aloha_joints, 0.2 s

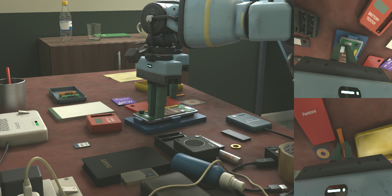R joints 110 45 -87 117 -102 88 -118, 452 -181 14, 0 0 -100, 17 -98 0, 11. L joints 116 12 -87 72 79 -88 70, 604 50 40, 6 2 -100, 19 -98 -1, 19. Torso joints 314. Camera 954 828 300, -37 -89 -26, -92 39 0
[2.023, 0.218, -1.524, 1.253, 1.384, -1.534, 1.229, 0.17, 1.913, 0.778, -1.525, 2.037, -1.774, 1.539, -2.058, 0.10, 0.314]

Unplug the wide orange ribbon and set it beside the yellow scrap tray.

[2.022, 0.218, -1.525, 1.253, 1.382, -1.533, 1.229, 0.07, 1.911, 0.778, -1.526, 2.036, -1.776, 1.538, -2.058, 0.24, 0.314]
